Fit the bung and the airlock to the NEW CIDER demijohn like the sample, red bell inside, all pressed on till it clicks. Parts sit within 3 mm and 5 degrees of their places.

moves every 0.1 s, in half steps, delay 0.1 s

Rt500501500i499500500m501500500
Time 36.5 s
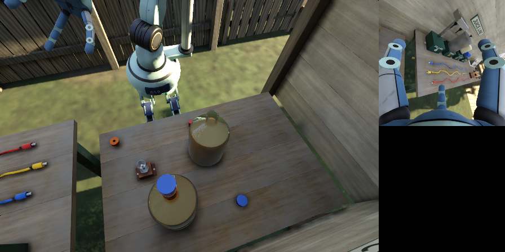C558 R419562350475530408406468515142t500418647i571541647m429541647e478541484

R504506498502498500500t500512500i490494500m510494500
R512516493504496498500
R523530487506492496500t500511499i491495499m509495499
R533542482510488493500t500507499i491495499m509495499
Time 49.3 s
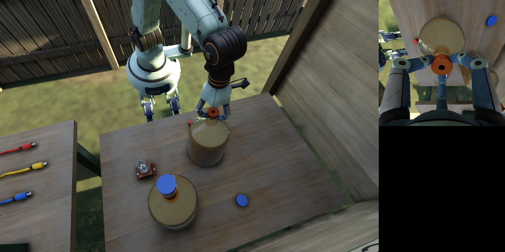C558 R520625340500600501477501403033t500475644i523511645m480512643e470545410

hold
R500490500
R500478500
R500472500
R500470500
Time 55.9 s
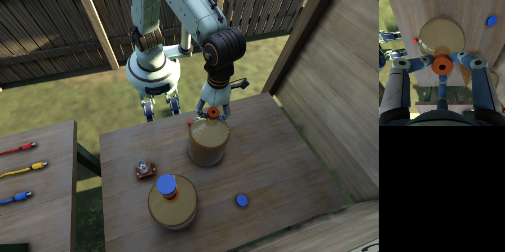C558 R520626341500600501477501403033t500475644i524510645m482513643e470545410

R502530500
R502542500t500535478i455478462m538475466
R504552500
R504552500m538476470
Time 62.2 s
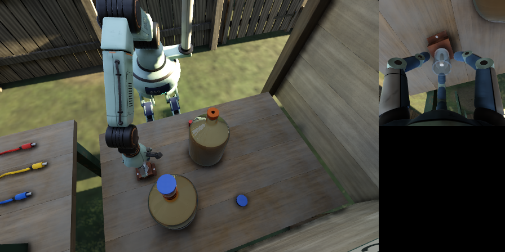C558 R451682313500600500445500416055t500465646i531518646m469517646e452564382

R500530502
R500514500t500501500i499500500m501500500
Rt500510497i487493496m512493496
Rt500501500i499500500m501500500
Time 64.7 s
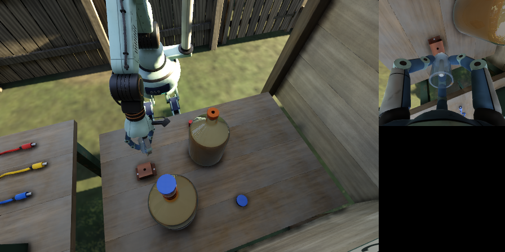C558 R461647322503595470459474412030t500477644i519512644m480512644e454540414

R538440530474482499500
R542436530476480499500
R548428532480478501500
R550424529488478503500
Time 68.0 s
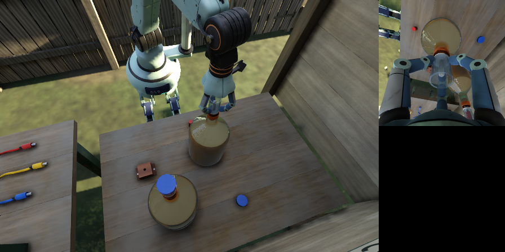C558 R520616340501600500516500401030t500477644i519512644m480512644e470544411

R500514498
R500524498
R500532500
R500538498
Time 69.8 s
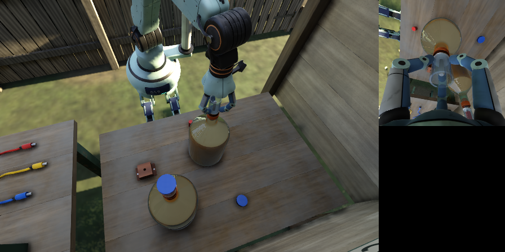C558 R520616340501600500516500401034t500474644i521513645m479513644e470544411

R500478500
R500460500
R500444500
R498428506498498500500i498499499
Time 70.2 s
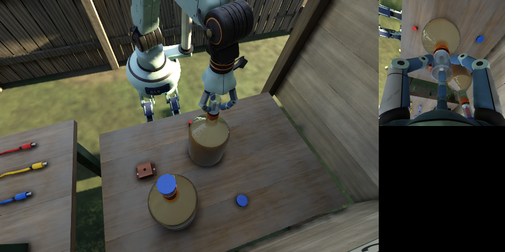C558 R520610340501600500516500401036t500473644i522514644m478514644e469544412

R493414518494498496500
R486414537488500493500t500501500i501500500m498501500
R479430557481500487500t500498502i504502502m496501502
R472452574475498483500t500496502i505502502m496502502
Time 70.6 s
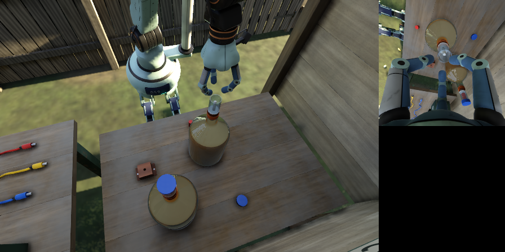C558 R518592346505600493517492402035t500474644i521513644m478514644e462537423

R466474580475498483500t500495502i505502502m496501502
R464494582475498483500
R464516580477498483500t500498501
R464536578479496485500
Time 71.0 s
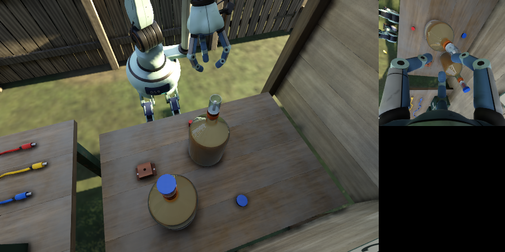C558 R512587360516596476516474405044t500470646i526515646m474515646e446532442

R466556572483496487500m499501500
R469574560490496493500
R474586547
R480594535502498502500
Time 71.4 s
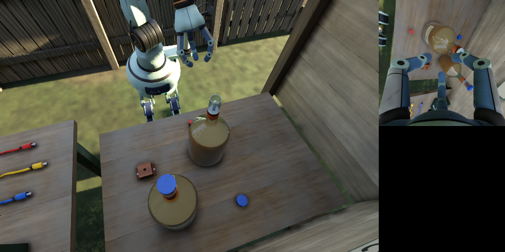C558 R505598375526589464516459410046t500469647i526515646m473516646e428533460

R483600527502496504500
R487602517
R490606509502496504500
R494602502506496508500
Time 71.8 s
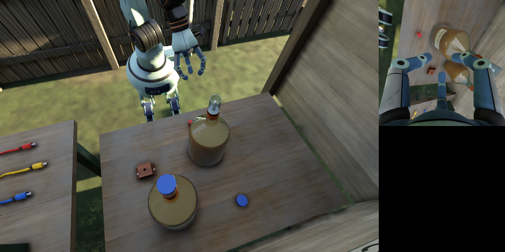C558 R501620382526590465518460410046t500469647i526515646m473516646e427533462

R498602496515496513500
R502598492521496517500
R503590490525496519500
R503590488525498519500
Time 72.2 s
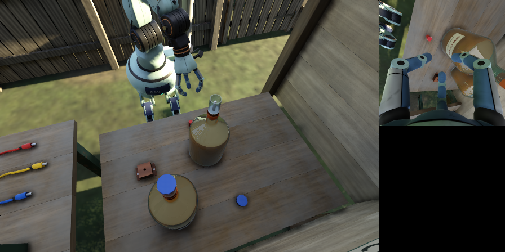C558 R500642382519595475525471408046t500469647i526515646m473516646e441531449

R503596486523498519500
R505598484521496517500
R505602484519496515500
R505592486513498509500
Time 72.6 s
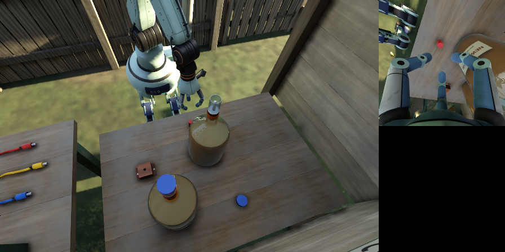C558 R501664379505600493529492405046t500469647i526515646m473516646e459536426

R503580490506500506500
R502560494502500502500
R500544498
R500524500
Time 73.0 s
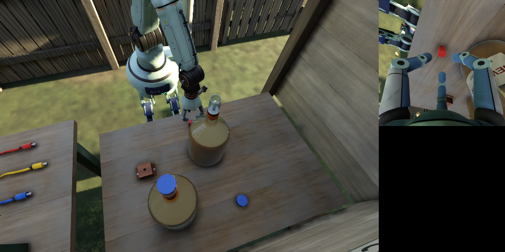C558 R501681377500600500530500405046t500469647i526515646m473516646e470544411

R500510502
hold
hold
hold
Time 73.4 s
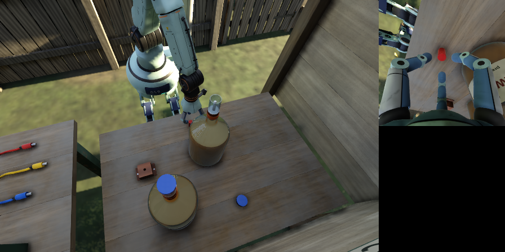C558 R501685377500600500530500405046t500469647i526515646m473516646e472546409

R498514498t500502500i499499500m502498500
R498530496t500504499i496497499m505497499
R498536496t500501500i499499500m501499500
R498534498t500504499i495497499m505497499
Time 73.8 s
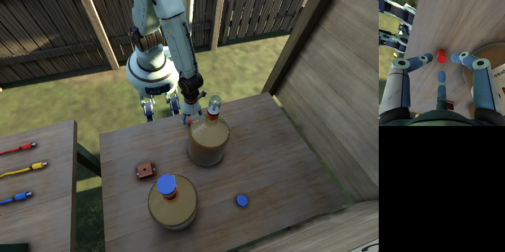C558 R501689377500600500530500405041t500471646i525514646m475514646e473548406

R500528500t500501500i500500501m501500500
R500520500t500504499i496498499m505497499
R500510500t500501500i499500500m501499500
Rt500503500i496498499m504497499
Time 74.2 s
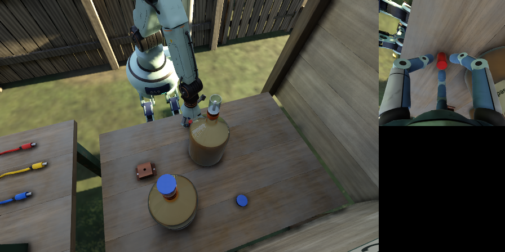C558 R501694377500600500530500405035t500474646i522513646m478513646e476552402

Rt500499501i502501501m498501501
Rt500509501i492495501m508496501
Rt500501500i499499500m502499500
Rt500504498i495497498m506497498
Rt500505500i496498500m504498500
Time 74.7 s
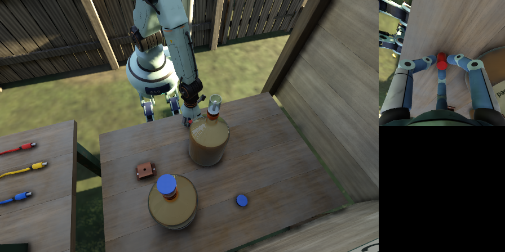C558 R501694377500600500530500405025t500478646i518510645m483510646e476552402

Rt500503501i498499501m502499501
Rt500502501i498499501m502499501
Rm501500500
R500502500t500504498i495497497m505497497
hold
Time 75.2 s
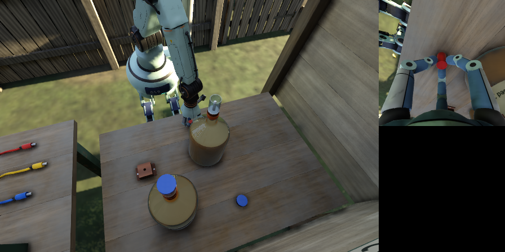C558 R501694377500600500530500405019t500482646i515509646m485509646e476552402

Ri495497498m505497498
Rt500504499
hold
hold
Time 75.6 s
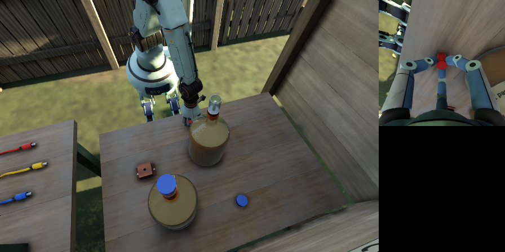C558 R501694377500600500530500405018t500483646i515508646m486508646e476552402

R500486500
R500470500
R500450500
R500434500
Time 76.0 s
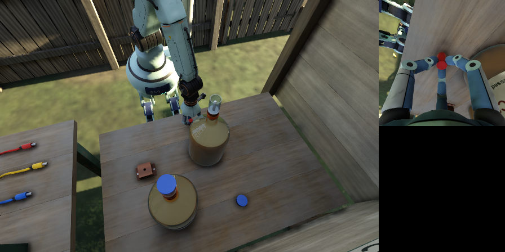C558 R501690377500600500530500405018t500483646i515508646m486508646e475550404

R500414502494502496500
R500398502490502493500
R500392502485500489500
R500394502481500487500
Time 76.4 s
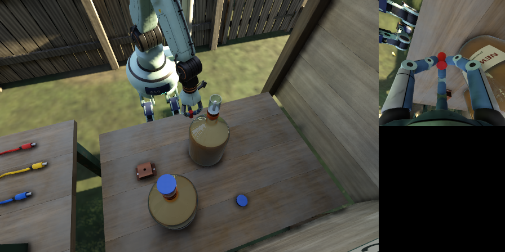C558 R501670377504600494529493405018t500483646i515508646m486508646e465540418

R500396504477502483500
R498400506473502481500
R500402504475500481500
R502398502477500483500
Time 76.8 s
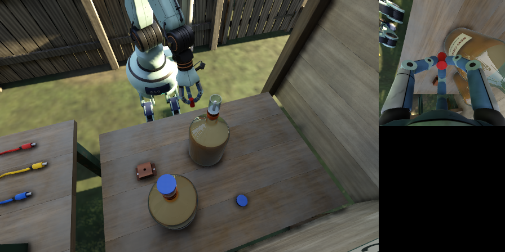C558 R501647377517595476526472408018t500483646i515508646m486508646e448532440

R504398498483502487500
R506392494487502491500
R509394487492500494500
R513396481498500498500
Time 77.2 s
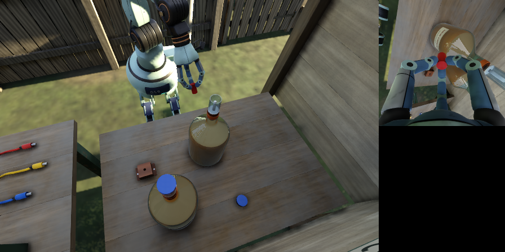C558 R503621375526590464523458412018t500483646i515508646m486508646e433532458

R517398471508502504500
R520404463514500509500
R526418455519500513500
R527428447523500517500
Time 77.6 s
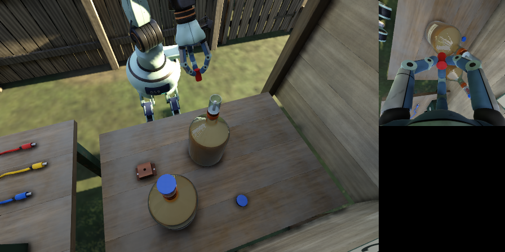C558 R506602369522593470524465409018t500483646i515508646m486508646e435532455

R531442438525500517500
R535456432525502517500
R536472428523500517500
R534486424523500515500
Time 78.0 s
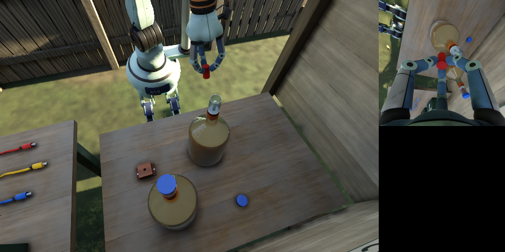C558 R513590357509599488526486404018t500483646i515508646m486508646e451533436

R530502430519500511500
R527512441512500507500
R522518455506500504500
R514518469502500502500
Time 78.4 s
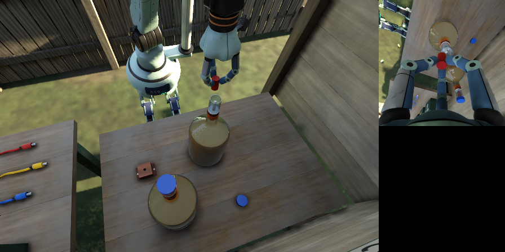C558 R519590342502600501527500404018t500483646i515508646m486508646e469543412

R507510484
R502504494
hold
hold
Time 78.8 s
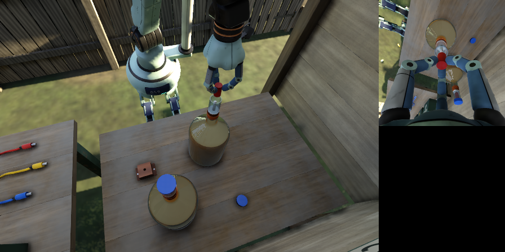C558 R520592340501600501527500404018t500483646i515508646m486508646e471545410

R500516502
R500530502498500502500
R500534502
R502534502
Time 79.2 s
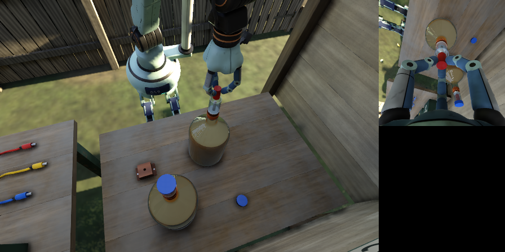C558 R520596340501600500527500404018t500483646i515508646m486508646e470544411

R502530500
R500524500
R500518500
R500512500
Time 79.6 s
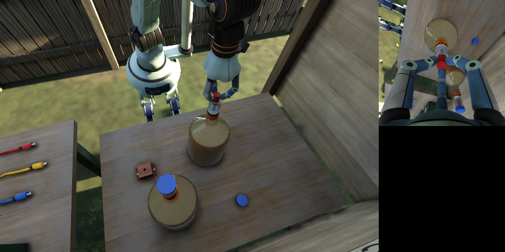C558 R520602341500600500527500404018t500483646i515508646m486508646e470544412

hold
Rt500503499i497499499m504499499
Rt500501500i499499500m501499500
Rt500498500i501500500m499500500
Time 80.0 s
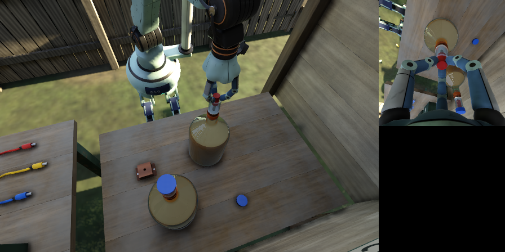C558 R520603341501600500527500404018t500483646i515509646m486509646e469544412

Rt500496500i503501499m497501499
Ri502501499
Ri502501500m497501500
hold
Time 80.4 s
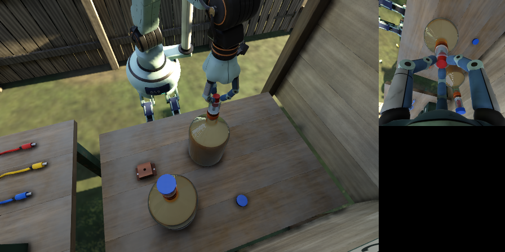C558 R520603341501600500527500404022t500480646i517510645m485509645e469544412

hold
Rm498501501
Rm498501501
R500492500
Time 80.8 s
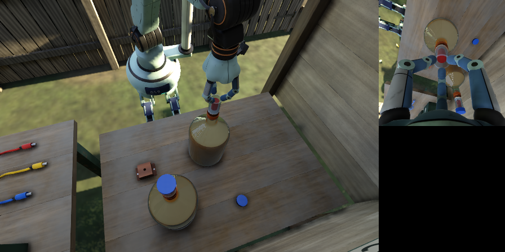C558 R520603341501600500527500404024t500479646i517510646m484509645e469544412

R500480500m497501501
R500470500
R500466500m499500500
R500474500
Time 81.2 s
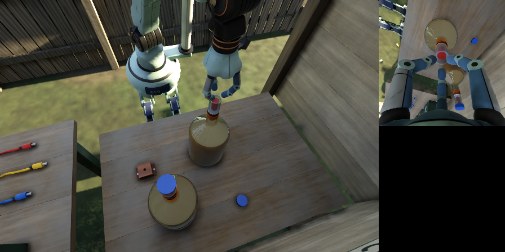C558 R520597341501600500527500404025t500479646i517510646m481510646e470544412

R500488500
R500498500
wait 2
B500501500
B502504500
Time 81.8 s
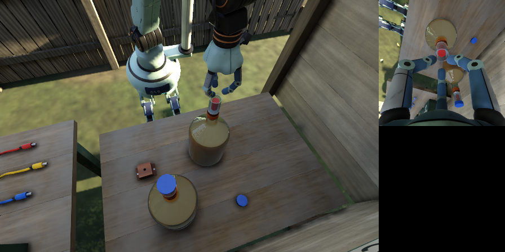C558 R520596341501600500527500404025t500479646i517510646m482510646e470544411

B504508500
B506513500
B508517500
B509520500
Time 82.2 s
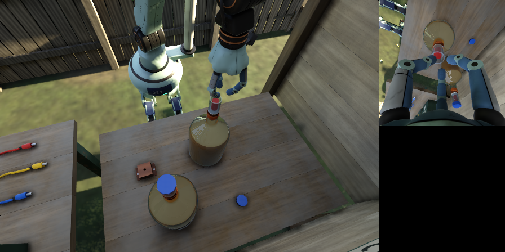C558 R524596340501600500527500404025t500479646i517510646m482510646e473544411

B511524500
B512528500
B514530500
B515532500
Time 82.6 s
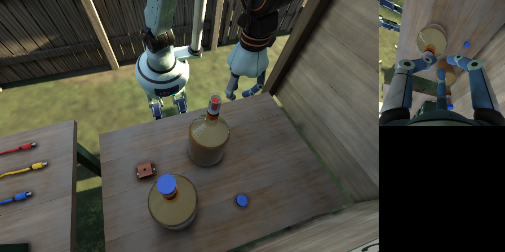C558 R536596338501600500527500404025t500479646i517510646m482510646e484544409

B516535499
B516537499
B517537500
B517537500
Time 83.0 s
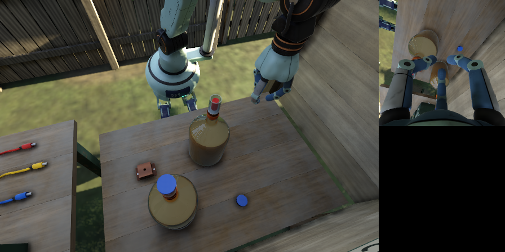C558 R555596334500600500527500404025t500479646i517510646m482510646e505544405

B517538500
B517537500
B517537500
B516535500
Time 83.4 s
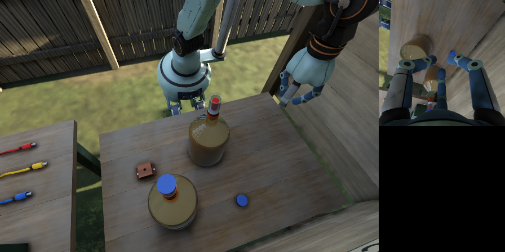C558 R571596332501600500527500404025t500479646i517510646m482510646e519544403

B515533500
B514531500
B513528499
B511525499
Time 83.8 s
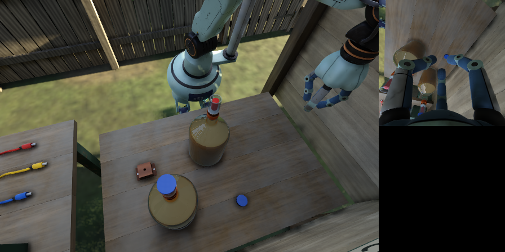C558 R588596328500600500527500404025t500479646i517510646m482510646e538544399

B509521500
B508518500
B507514500
B505510500
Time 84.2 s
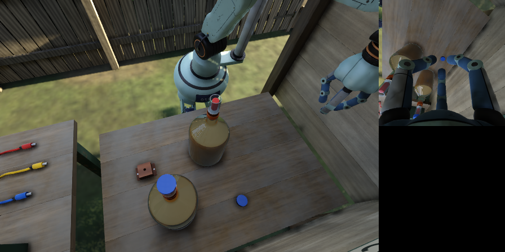C558 R596596327500600500527500404025t500479646i517510646m482510646e545544398

B502505500
hold
hold
hold
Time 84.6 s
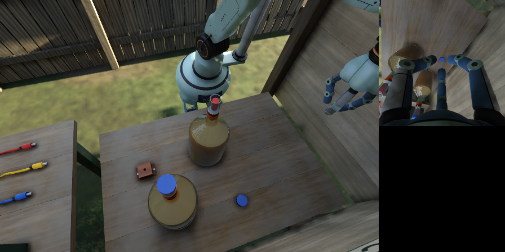C558 R598596327501600500527500404025t500479646i517510646m482510646e548544398

hold
hold
hold
R494512496t500495500i504503500m497502500
R488526493498500498500t500484500i515509500m486508500
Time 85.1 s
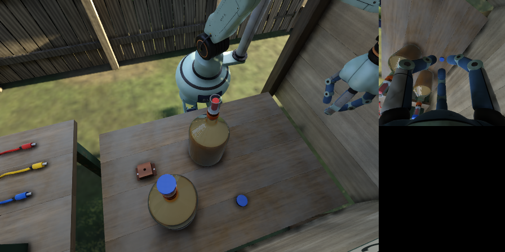C558 R598596327501600500527500404025t500479646i517510646m482510646e548544398

R481540489494502496500t500483500i516509500m485509500
R475552485490502495500t500487500
R471560484481504491500m494504500
R469568480475506487500
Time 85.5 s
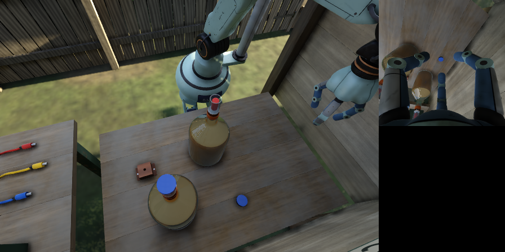C558 R594604324503600496526495404057t500463646i532518646m468518646e544542400

R467568480473506485500
R469568480473508485500
R469568478471510486500
R471566476471510488500
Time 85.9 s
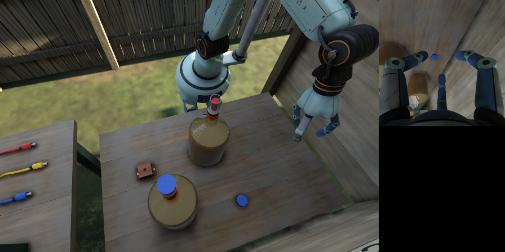C558 R587619319513596477520475405062t500461646i534519646m466519646e538537408

R469568474473510489500
R468574470479510491500
R466582464490512495500
R464588458500514498500
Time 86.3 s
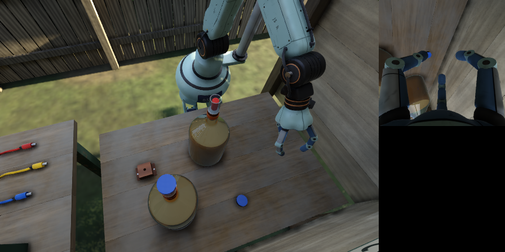C558 R581635313518589458510456411062t500461646i534519646m466519646e536537408

R464588456510514503500
R463588454516512505500
R467580454522512507500
R467578454529512508500
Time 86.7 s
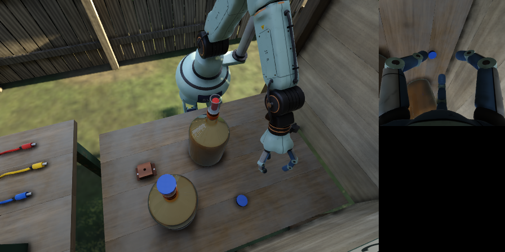C558 R573654304513592462501461408062t500461646i534519646m466519646e540544394

R469576454531510508500
R469578454531510508500
R469580450529510508500
R471578450526508507500
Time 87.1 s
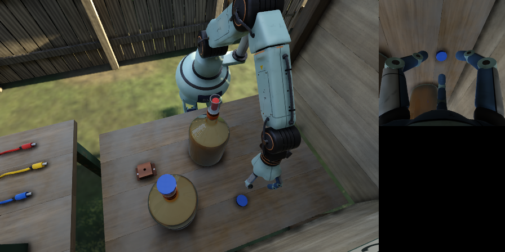C558 R564674293504599486494486401062t500461646i534519646m466519646e543566369

R474570455520506505500
R478560463512504503500
R484544473
R493528482500500500500
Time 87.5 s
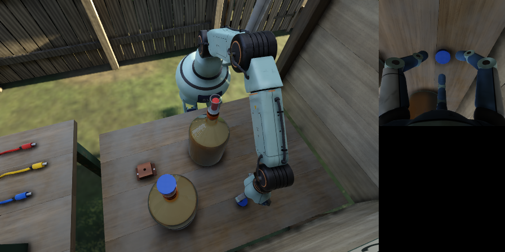C558 R559687285500600500490500400062t500461646i534519646m466519646e543580359

R496514492
hold
R500500500
hold
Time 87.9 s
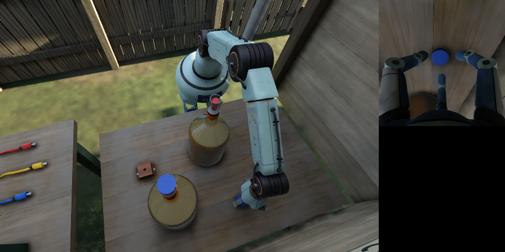C558 R558691283500600500490500400062t500461646i534519646m466519646e543584357

R500502500
R494514500
R490528501
R492534500500502500500
R494534502t500504500i496498500m504498500
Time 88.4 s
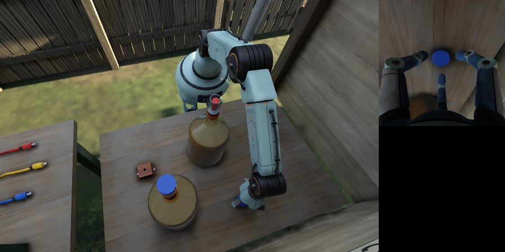C558 R557695283500600500490500400062t500461646i534519646m466519646e542587356

R498526500
R500520500t500501500i499500500m500500501
Rt500510498i488493497m512493497
R500502500t500501500i499500500m501499500
